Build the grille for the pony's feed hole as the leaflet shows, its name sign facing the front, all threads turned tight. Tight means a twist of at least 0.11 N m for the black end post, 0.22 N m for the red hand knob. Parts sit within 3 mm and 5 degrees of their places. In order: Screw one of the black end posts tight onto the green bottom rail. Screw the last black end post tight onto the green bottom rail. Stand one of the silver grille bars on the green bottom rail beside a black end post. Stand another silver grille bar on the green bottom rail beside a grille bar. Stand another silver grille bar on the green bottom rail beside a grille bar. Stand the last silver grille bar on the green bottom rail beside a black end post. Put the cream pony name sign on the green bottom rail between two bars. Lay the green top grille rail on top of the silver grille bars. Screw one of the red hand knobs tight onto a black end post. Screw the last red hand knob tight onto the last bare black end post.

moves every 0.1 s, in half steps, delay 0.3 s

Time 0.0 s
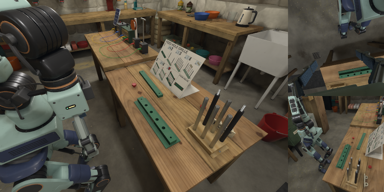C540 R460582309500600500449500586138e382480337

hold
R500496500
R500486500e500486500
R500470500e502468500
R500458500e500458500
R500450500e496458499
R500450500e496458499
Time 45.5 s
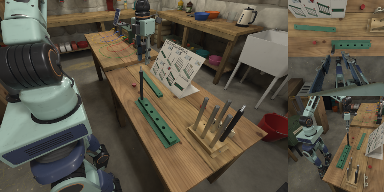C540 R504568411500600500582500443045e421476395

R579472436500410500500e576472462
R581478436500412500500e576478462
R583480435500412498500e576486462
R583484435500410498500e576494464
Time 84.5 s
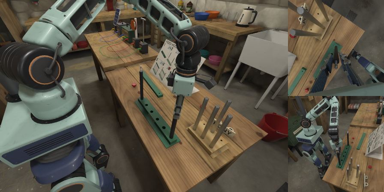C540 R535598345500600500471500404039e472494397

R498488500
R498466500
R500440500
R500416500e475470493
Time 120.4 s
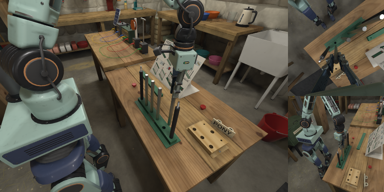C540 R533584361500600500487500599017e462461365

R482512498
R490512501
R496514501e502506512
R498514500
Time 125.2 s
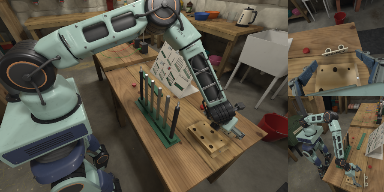C540 R598634355549579537559501419138e512514358

hold
R511518512
R519536521
R523542521498502500500
R522536517
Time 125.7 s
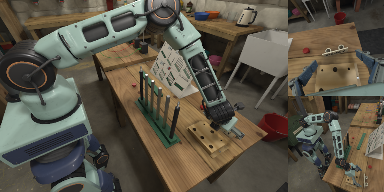C540 R599635356549579537559500420138e513515358

R518532517
R517528512500500500500
R511516508
hold
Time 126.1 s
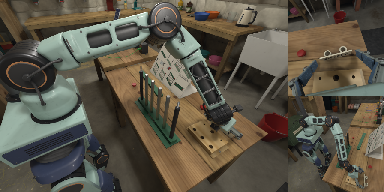C540 R604644360550579536559500419138e514523358

hold
R500500498500500500477
hold
hold
hold
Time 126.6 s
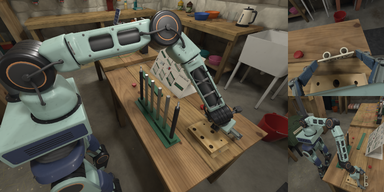C540 R605646361549579536559500419138e515526358

hold
hold
hold
hold
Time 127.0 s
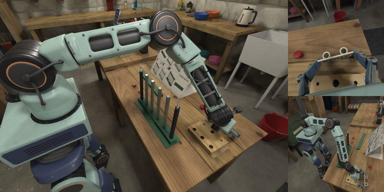C540 R605646361549579536559500419119e515526358

R498478500
R496454497
R487428488500502500500e485440510
R475416478500504500500e476424513
R466410471500504500500e473416504
R460414464500504500500e470416496
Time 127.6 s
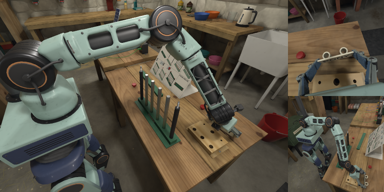C540 R604639360550579536559500419119e513518359

R455418462502504502500e467420493
R451418459502504502500
R447422457500504502500
R446424454500504500500
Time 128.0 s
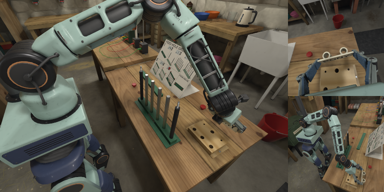C540 R597620353552579534556499417119e506500359

R446426454500504500500
R446428452500504502500
R448430453500504502500e454440482
R451440457502504502500e456450484
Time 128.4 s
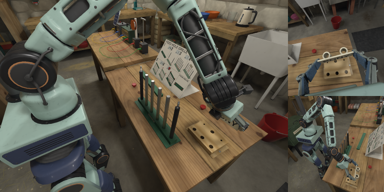C540 R586603344553579532553499415119e497483355

R462452469
R475468478500502500500
R488484486
hold
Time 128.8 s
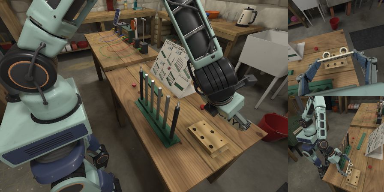C540 R575589334553579531550500413119e487472351

hold
hold
B500501500
B499504500
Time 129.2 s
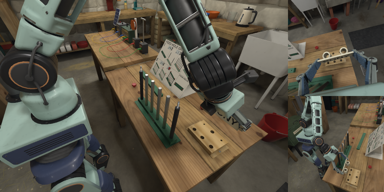C540 R572586332553579530549500413119e485470351

B499508500
B499512500
B499516500
B499520500
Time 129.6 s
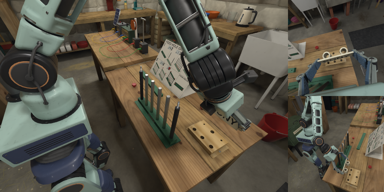C540 R571586333553579530549500413119e484470352

B499524500
B498527500
B497530501
B497532501
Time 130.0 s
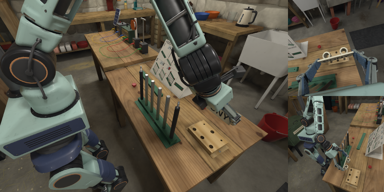C540 R567586340553579530549500413119e480470359

B498534500
B498536500
B498537500
B497538500
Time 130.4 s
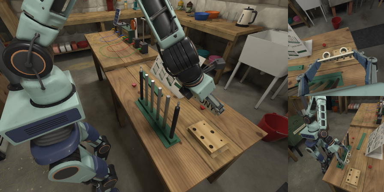C540 R559586351553579530549500413119e472470370

B497538500
R500500500 B497538501
B497537501
B497537500
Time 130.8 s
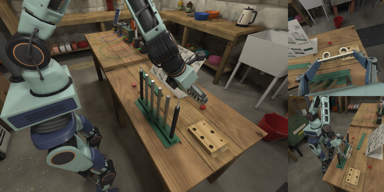C540 R549586365553579530550500413119e463470384

B498535500
B498533500
B498530500
B498527500
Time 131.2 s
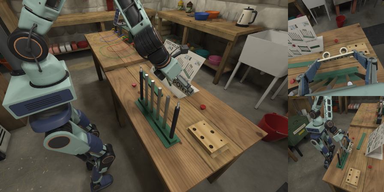C540 R540586379553579530550500413119e453470397

B498524500
B498521500
B499518500
B499514501
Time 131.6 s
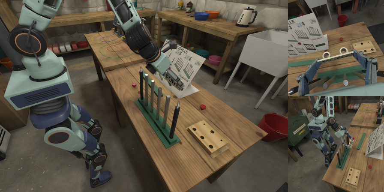C540 R533586389553579530550500413119e447470407

B499510501
B500505500
hold
hold
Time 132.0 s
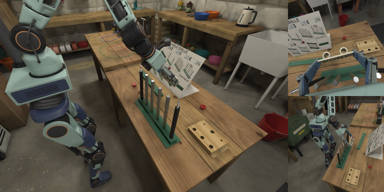C540 R530586394553579530550500413119e443470413

hold
hold
hold
R491490491
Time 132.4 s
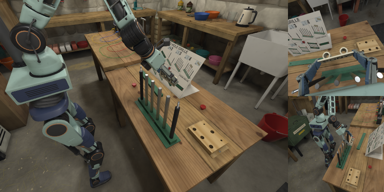C540 R530586394553579531550500413119e443470413

R483480479500502500500
R472470470500504500500
R466466465500504500500
R464468465
R468474469500502500500
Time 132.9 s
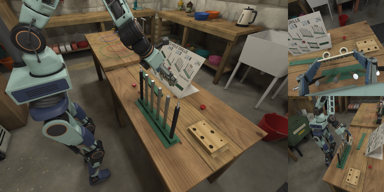C540 R527583391554579530549500413119e439467411

R480486481
R491494491500502502500
R496498497
R500498500500500500500
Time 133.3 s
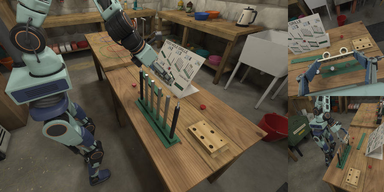C540 R520577385555579529547500412119e433462407

hold
R500500500
hold
hold
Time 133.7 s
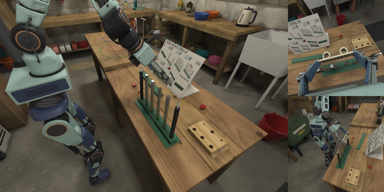C540 R519577384554579528546500411119e433462407

hold
R491504495
R479508489
R474508486
R474510486
R478512487500500502500
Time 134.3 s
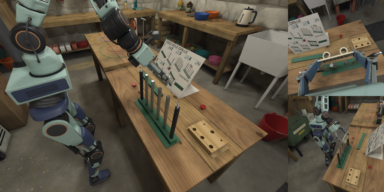C540 R517578383555579528546500411119e433462406

R481514489
R489516494
R494518499
R498518500
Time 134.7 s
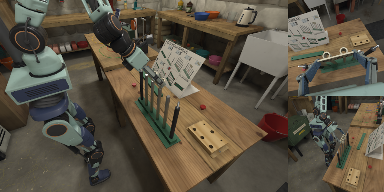C540 R512580380554579528546500411119e433461405

R500514500
R500508498
hold
R500500500
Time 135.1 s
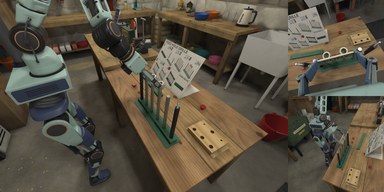C540 R512584380554579528546500411119e435463405

hold
R500502500e503504508
R500518500
R500534500
R500546500
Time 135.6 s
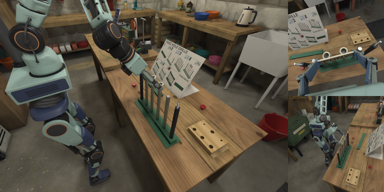C540 R512584380554579528546500411119e436464405

R500552500
R500568500
R500580500
R500590498e566568505
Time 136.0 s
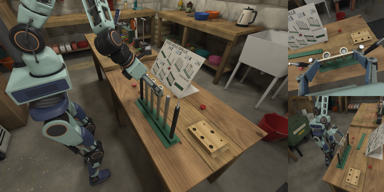C540 R512592380554579529547500412119e444470406

R500590500e564574507
R500588500
R498586500
R498584500
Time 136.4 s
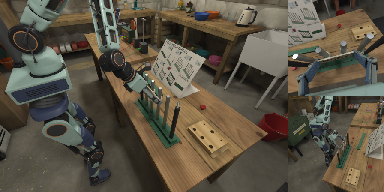C540 R512610380554579529546500411119e458484406

R500578500498500500500
R500558500
R498538500
R498528500e512528504
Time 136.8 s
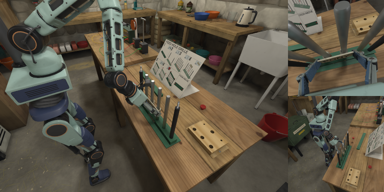C540 R512629380554579529547500411119e468500405

R500520500e509524505
R500512500
hold
hold
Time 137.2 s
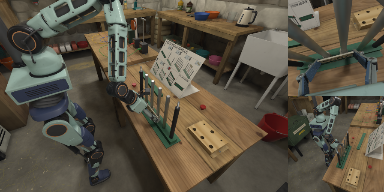C540 R512637380554579528547500411119e471507405

R500502500500500500513
hold
hold
hold
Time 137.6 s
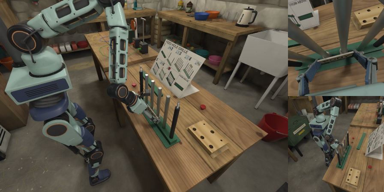C540 R512638380554579528546500411119e471507405

R493490495
R479470489
R465446487500496502460
R457424490497490504460
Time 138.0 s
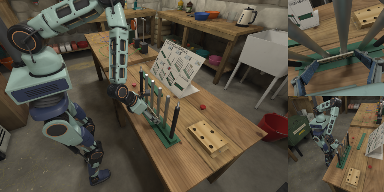C540 R511638379554579528547500411132e471507405

R454410496495482507460
R455404504495476509460e440408510
R458402514494472511460e431410519
R463402523494472511467e420410524
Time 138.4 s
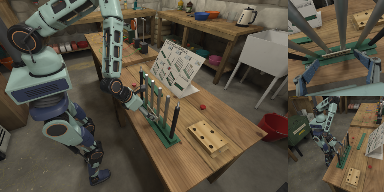C540 R504625377551581529551499414116e464492404

R469400534492472511500e412414526
R476402545493472509500e405422530
R486408557491472509500
R495414568491470509500
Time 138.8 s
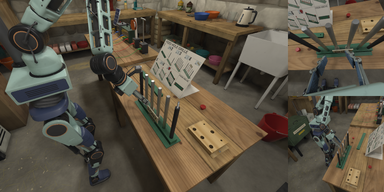C540 R495604381539586534567499425062e447472409

R503424579491470509500
R513438586491472509500
R519454595491472507500
R523470602489472505500e477506547
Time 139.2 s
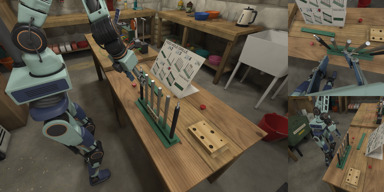C540 R492582396525591535582499443062e426460415

R525490602489472505500
R526506606489472505500
R527524602491472505500
R523538598492472503500
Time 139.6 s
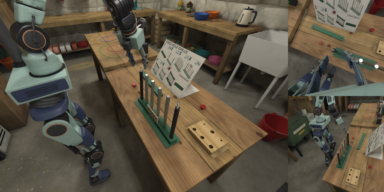C540 R496575414515594531591499459062e420461424

R520550591490474501500
R516558591490472501500
R515566583490474501500
R516572579490474501500
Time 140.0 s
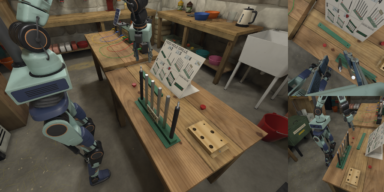C540 R501582436505597525598500480062e425470437

R512576576488472498500e519568557
R510580574488472498500e515570556
R508580572490474497500e514570548
R509582566490474497500
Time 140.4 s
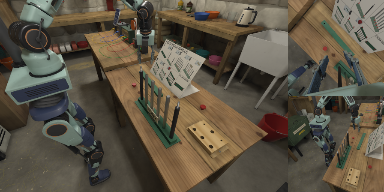C540 R504596454499599517600501500062e430483449

R507584566490474497500
R507586566488472496500
R504580559491474495500
R504566547493480495500
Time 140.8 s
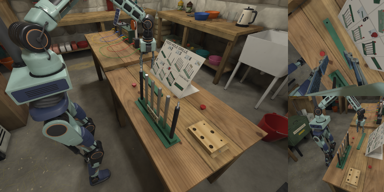C540 R506614470498600508598501520062e434500459

R504544531497486496500
R504524517498494498500
R501508506500498498500
hold
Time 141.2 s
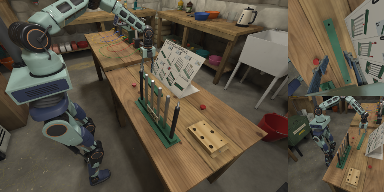C540 R506631482499600500593501537062e435514465

R500500500
hold
hold
R500500500
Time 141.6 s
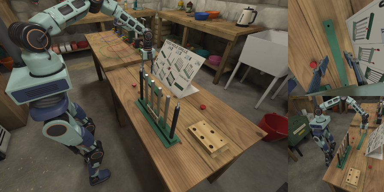C540 R507632483500600500592500539062e435515465

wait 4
R506510485
R512522469
R517534460
R517538460
R512538469e521528495
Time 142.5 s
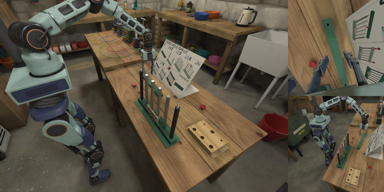C540 R508635480500600500592500539062e437516464

R508536483
R503534494500500500500
R500530498
R500518500
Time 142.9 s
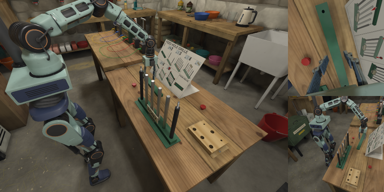C540 R511643473500600500592500539062e441521463

hold
hold
R500500500500500500460
R500500500500500500460
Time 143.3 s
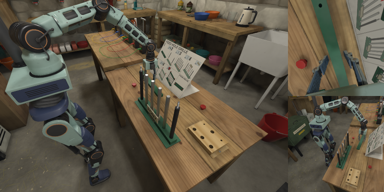C540 R511647473500600500592500539062e442524462

R500500500500500500460
R500500500500500500460
R500500500500500500460
R500500500500500500490
R500500500500500500490
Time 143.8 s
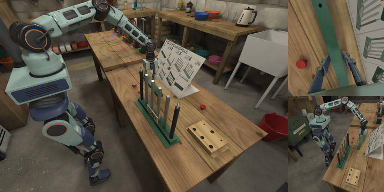C540 R511647473500600500592500539040e442524462

R500500500500500500490
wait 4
R500476500
R500450498
R502420486
